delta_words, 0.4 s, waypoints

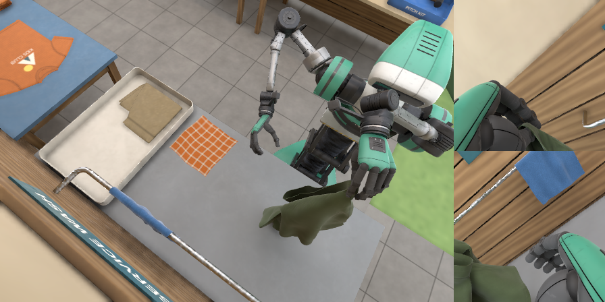R 223 933 434, 43 25 -87, -89 0 -45, 62, tips 15 8 124, 21 85 125, 4 85 125, -13 85 122, -28 88 109. L 327 572 159, -14 74 -65, 24 66 71, 0, tips 13 -48 121, 22 -54 125, 2 -55 125, -12 -48 122, -27 -50 109. Base. Camera 1234, 5 91 41, 100 -6 0

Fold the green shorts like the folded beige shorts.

R right 0 tipaway 0 open 1t500500500i500499500m500499500r500500500l500500500 L right 1 up 1 tipaway 0t506472483i497521489m502512494r500500499l500500500 B500500500
